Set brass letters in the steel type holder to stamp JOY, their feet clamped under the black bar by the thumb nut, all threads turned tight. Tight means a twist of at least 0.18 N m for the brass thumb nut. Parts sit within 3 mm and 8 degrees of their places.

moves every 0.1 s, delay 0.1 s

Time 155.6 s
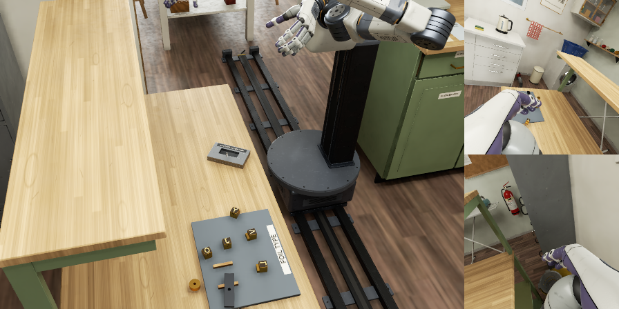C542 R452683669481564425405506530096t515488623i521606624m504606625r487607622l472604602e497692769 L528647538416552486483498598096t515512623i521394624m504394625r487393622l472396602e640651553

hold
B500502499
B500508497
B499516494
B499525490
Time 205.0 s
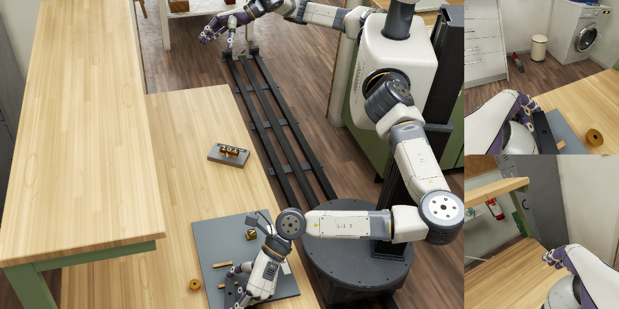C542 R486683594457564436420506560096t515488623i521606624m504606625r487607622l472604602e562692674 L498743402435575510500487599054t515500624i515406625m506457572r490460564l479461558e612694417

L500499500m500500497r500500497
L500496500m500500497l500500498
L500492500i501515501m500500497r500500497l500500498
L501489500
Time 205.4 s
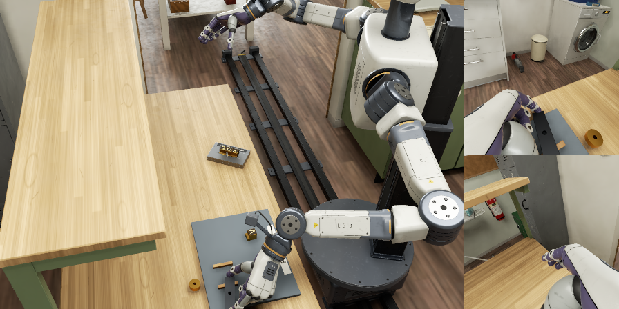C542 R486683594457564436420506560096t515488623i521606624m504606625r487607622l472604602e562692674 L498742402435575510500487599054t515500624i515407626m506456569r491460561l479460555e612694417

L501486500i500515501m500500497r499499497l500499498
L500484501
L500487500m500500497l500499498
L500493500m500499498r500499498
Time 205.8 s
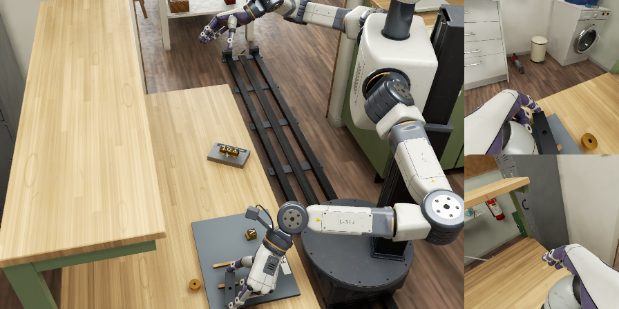C542 R486682594457564436420506560096t515488623i521606624m504606625r487607622l472604602e562692674 L498736402435575510500487599054t515500624i515406626m506456565r490459558l478459552e612694417

hold
hold
hold
L499492511499503500500
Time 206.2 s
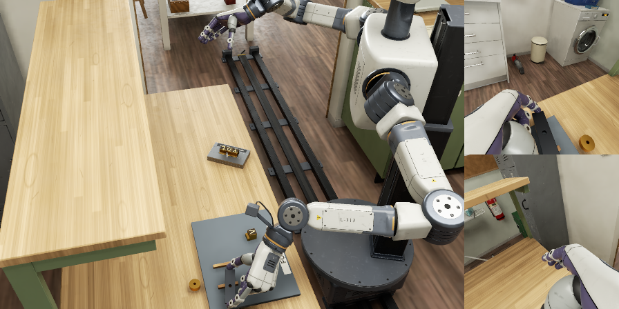C542 R486683594457564436420506560096t515488623i521606624m504606625r487607622l472604602e562692674 L498735402435575510500487599054t515500624i515406626m506455563r490458556l478459551e612694417

L499486524499507500500
L499488540499513500500e506502501
L498494552499520500500e506505502
L498498559498525500500
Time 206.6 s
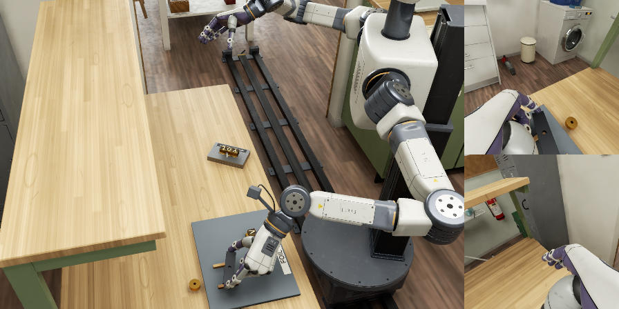C542 R486682594457564436420506560096t515488623i521606624m504606625r487607622l472604602e562692674 L497731419438575521519488597054t515500624i515406626m506455563r490458556l478459551e614694418

L498500559498528500500
L497500561498531501500e500495499
L496499559498532501500e496495498
L496500560499533501500e490492497
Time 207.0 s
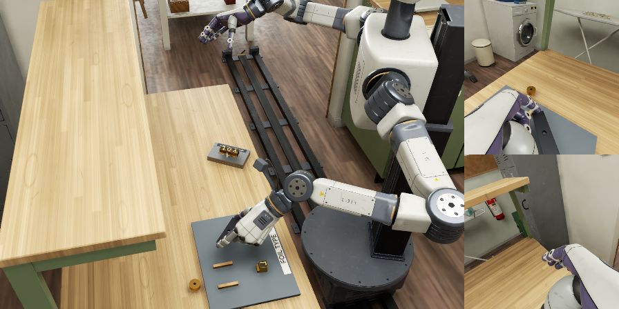C542 R486683594457564436420506560096t515488623i521606624m504606625r487607622l472604602e562692674 L497730446452576543559492580054t515500624i515406626m506455563r490458556l478459551e614692417

L496500561499534501500t499484501m500499499r500499500e483488496
L496500561499535502500e476486496
L495500561499535502500e468483496
L495500561499534502500e462482497
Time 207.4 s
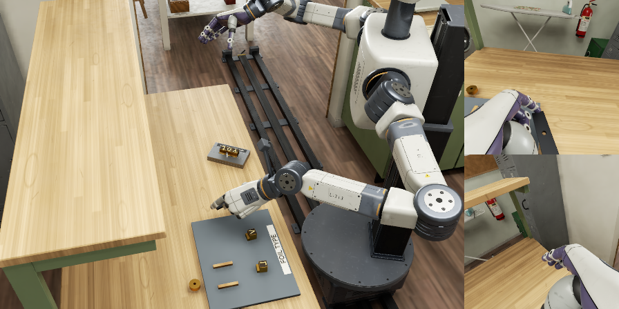C542 R486683594457564436420506560096t515488623i521606624m504606625r487607622l472604602e562692674 L496731473477576560591495541055t514500624i515406626m506455563r490457556l478459551e604686415

L495499562499533503500t502483501i501515501
L495499561500531503500
L495500561500530502500
L495500561500527502500
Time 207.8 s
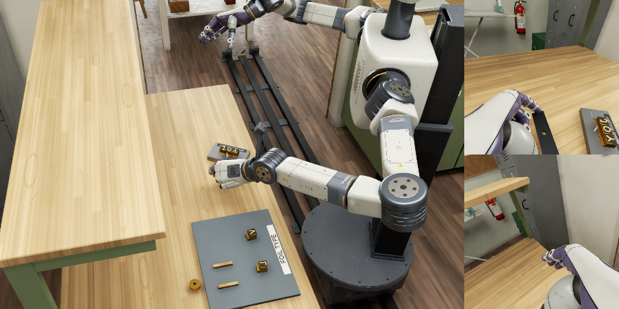C542 R486682594457564436420506560096t515488623i521606624m504606625r487607622l472604602e562692674 L496731500505577564600499494055t514500625i515406626m506454563r490457556l478459551e582678417

L495501558501523502500
L497504549501518501500e452488520
L498507538500513501500
L499511522500507501500
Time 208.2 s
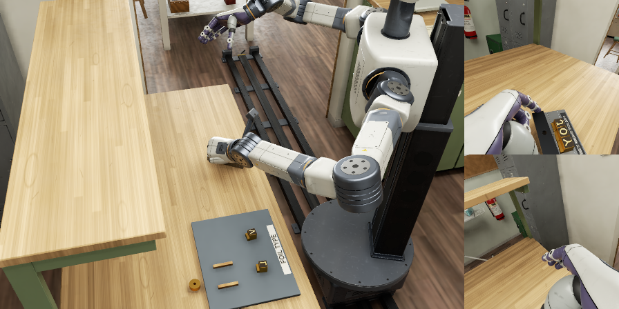C542 R486682595457564436420506560096t515488623i521606624m504606625r487607622l472604602e562692674 L495732519520577561595500468054t515500625i515406626m506454563r490457556l478459551e565674423

L499514510
L499508503
L500503500
hold
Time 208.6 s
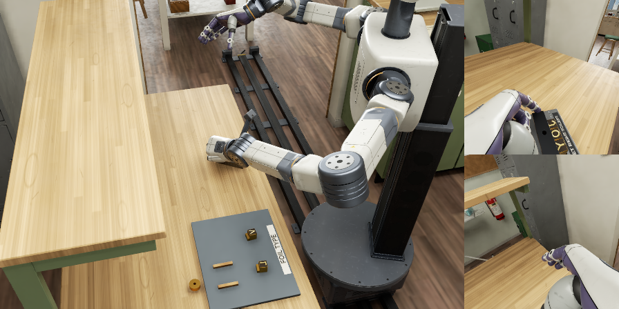C542 R486683594457564436420506560096t515488623i521606624m504606625r487607622l472604602e563691674 L495736524522577560594501465054t515500625i515406626m506454562r490457556l478459551e558674427

hold
L500501500
L500503500499499499500
L501504500
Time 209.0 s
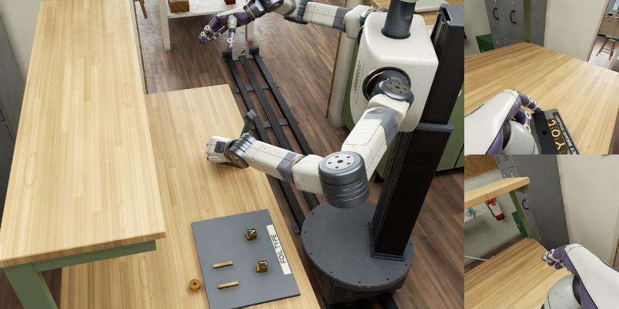C542 R486683594457564436420506560096t515488623i521606624m504606625r487607622l472604602e563691674 L495737524522577560594500465054t515500625i515406626m506454563r490457556l478459551e558674427

L501503500
L500503500
L500503500
L500503500
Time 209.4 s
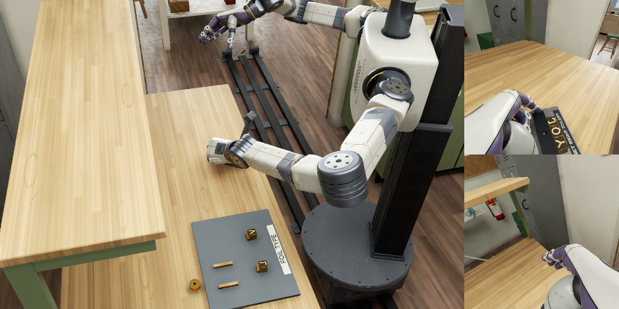C542 R486683594457564436420506560096t515488623i521606624m504606625r487607622l472604602e563691674 L495738524522577560594500466054t515500625i515406626m506454562r490457556l478459551e558674427

L500503500
L500503500
L500504500
L500504500
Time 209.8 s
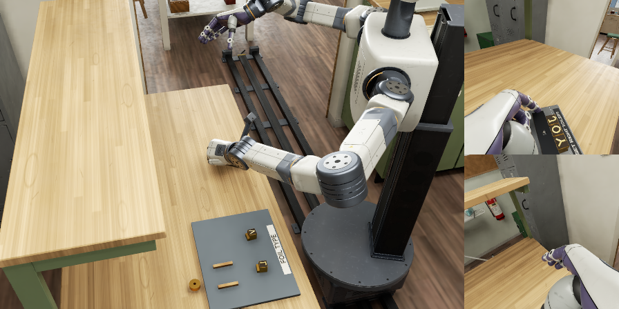C542 R486683594457564436420506560096t515488623i521606624m504606625r487607622l472604602e563691674 L495740524522577560594500466054t515500625i515406626m506454562r490457556l478459551e557675428

L500503500
hold
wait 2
Lt501492501i500508501
Lt500501500i500501500
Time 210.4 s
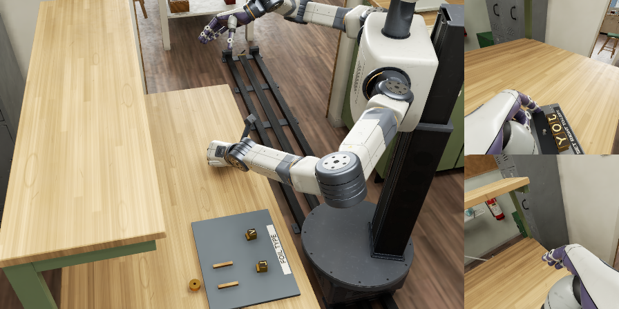C542 R486683594457564436420506560096t515488623i521606624m504606625r487607622l472604602e563691674 L495741524522577560594500466054t515500625i515406626m506454562r490457556l478459551e557675428

L500499500t500502500i500498500
Lt500504500i500496500
Lt500509499i500491499m500501503r500501502l500501502
Lt500510498i500491498m500502507r500501504l500501504
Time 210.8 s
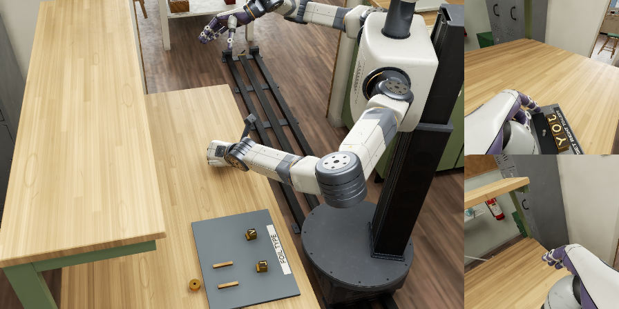C542 R486682594457564436420506560096t515488623i521606624m504606625r487607622l472604602e563691674 L495741524522577560594500466063t515505624i515400625m506455563r490458557l478459552e557675428

Lm500502507l500501503
Lm500501507r500501506l501501505
Lt501501500m500500505
Lr500501505l501501504
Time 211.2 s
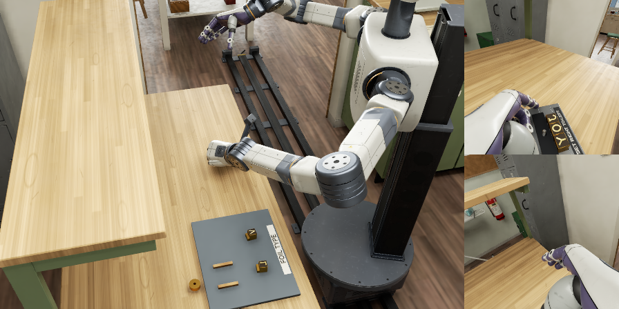C542 R486683594457564436420506560096t515488623i521606624m504606625r487607622l472604602e563691674 L495741524522577560594500466072t515512623i515394624m506457572r490459563l479461557e557675428

Lr500500502l500500502
Lm500500501r500500502
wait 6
L500499500
hold
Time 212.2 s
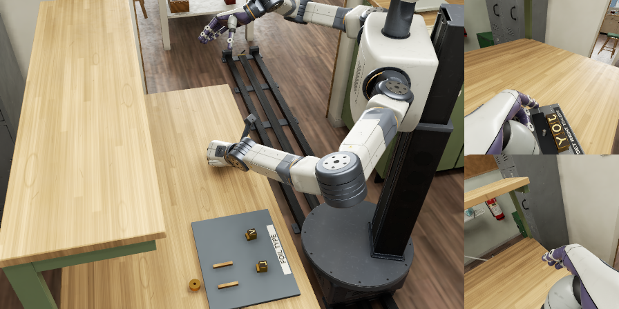C542 R486683594457564436420506560096t515488623i521606624m504606625r487607622l472604602e563691674 L495741524522577560594500466072t515512623i515394624m506457574r490460566l479461559e557675428

L500494500
L500487500
L500481500
L500478500e505492498
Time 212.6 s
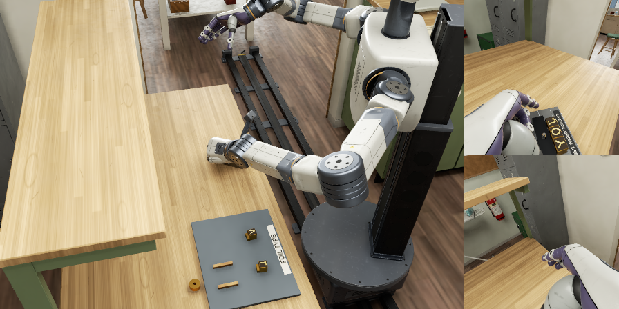C542 R486683594457564436420506560096t515488623i521606624m504606625r487607622l472604602e563691674 L495736524522577560594500466072t515512623i515394624m506457574r490460566l479461559e558674427

L500482500e503493499
L500491500
hold
hold
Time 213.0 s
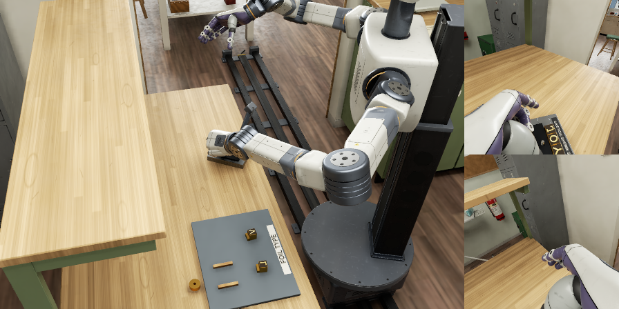C542 R486682594457564436420506560096t515488623i521606624m504606625r487607622l472604602e562692674 L495731524522577560594500466072t515512623i515394624m506457574r490460566l479461559e559672426

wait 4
Li501500500
Li502500500m499500507
Li505500501m499493526
Li507499501m499468545
Li507500501m501444542
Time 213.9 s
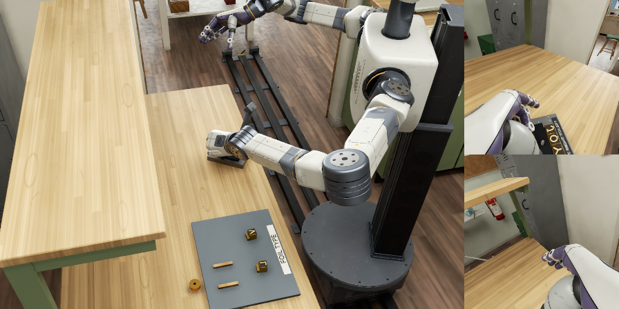C542 R486683594457564436420506560096t515488623i521606624m504606625r487607622l472604602e562692674 L495731524522577560594500466073t515512623i519394624m504455592r490460566l479461559e559672426

Li502501501m503450525
Li501500500m500467505
Lm500486499
hold
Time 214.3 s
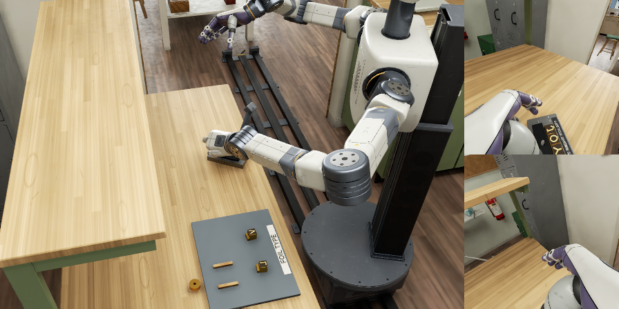C542 R486683594457564436420506560096t515488623i521606624m504606625r487607622l472604602e562692674 L495731524522577560594500465096t515512623i523395624m507401627r490460566l479461559e559672426

R500502498501499500500 L500500497t500492502i500509501m500508500
R501508492502496500500 L498500488499497500500t500489502i500513501m500511500
R502515483504491501500 L496500475497493501500t500485501i500512500m500511500
R504523474508484503500 L495500462495489501500t499489500i501510500m500511500
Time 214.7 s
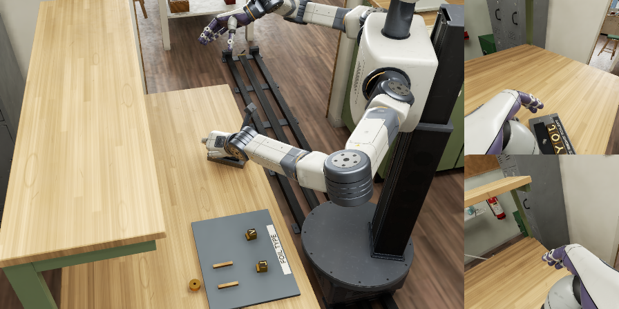C542 R486685592459565436418504557096t515488623i521606624m504606625r487607622l472604602e562693673 L494731520520578559595500468083t516503625i523406626m507404626r490460566l479461559e563672424

R505529467511479504500 L494499452493485502500t499491499i501511500m500512500
R505532464513474506500 L493500445491480501500t500491500i500504500m500511500
R505533463513471508500 L493500442490477501500t500496500i500504500m500505500
R505533464512470510500 L492499442489476500500t500496500i500503500m500503500
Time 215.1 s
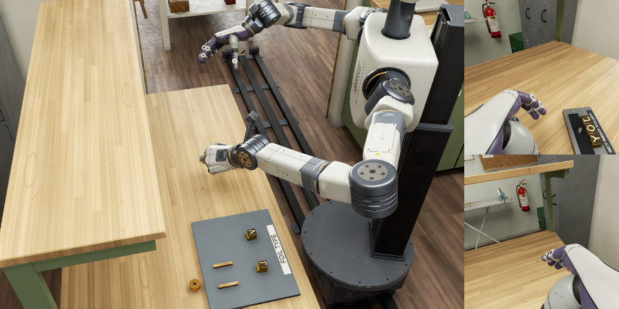C542 R489698578476574437404490525096t515488623i521606624m504606625r487607622l472604602e561698670 L491731498504584553600499494059t515491625i524416626m506417626r490460566l479461559e578676418

R505532465511470512500 L492499442488474499500t500500499i500501500
R505533464509471513500 L491500442488473498500t500495500i500502500m500504499r500500498l500500499
R505532465507473513500 L491500442488472496500t500499500i500501500m500501500r499500500l500501500
R505529469505477511500 L490500442488472495500m500499500
